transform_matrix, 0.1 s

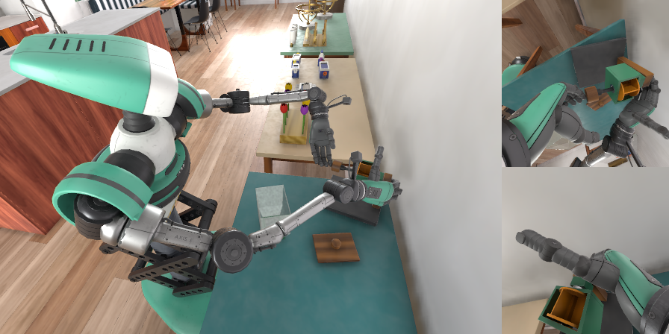R 748 126 888, 30 83 -48, 94 -34 -1, 51, tips 123 15 40, 21 80 126, 4 81 126, -12 81 122, -28 80 109. L 589 188 933, 19 -97 -13, -2 -13 99, 75, tips 15 -2 125, 19 -92 125, 4 -91 125, -12 -92 121, -27 -93 108. Base. Camera 466 -488 1512, -17 71 -69, 98 16 -8
right matrix: 0.169 0.940 0.297 0.748 0.445 -0.341 0.828 0.126 0.880 -0.007 -0.476 0.888; gripper: 0.051; thumb: 0.123 0.015 0.040; index: 0.021 0.080 0.126; middle: 0.004 0.081 0.126; ring: -0.012 0.081 0.122; little: -0.028 0.080 0.109
left matrix: 0.983 -0.018 0.185 0.589 0.182 -0.131 -0.975 0.188 0.042 0.991 -0.125 0.933; gripper: 0.075; thumb: 0.015 -0.002 0.125; index: 0.019 -0.092 0.125; middle: 0.004 -0.091 0.125; ring: -0.012 -0.092 0.121; little: -0.027 -0.093 0.108
base: 0.000 0.000 0.000

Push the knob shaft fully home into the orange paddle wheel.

right matrix: 0.170 0.941 0.294 0.745 0.444 -0.339 0.830 0.129 0.880 -0.010 -0.475 0.888; gripper: 0.038; thumb: 0.124 0.015 0.040; index: 0.021 0.077 0.125; middle: 0.004 0.077 0.126; ring: -0.012 0.078 0.122
left matrix: 0.981 -0.037 0.190 0.599 0.185 -0.124 -0.975 0.183 0.059 0.992 -0.115 0.935; gripper: 0.073; thumb: 0.015 -0.003 0.125; index: 0.024 -0.088 0.126
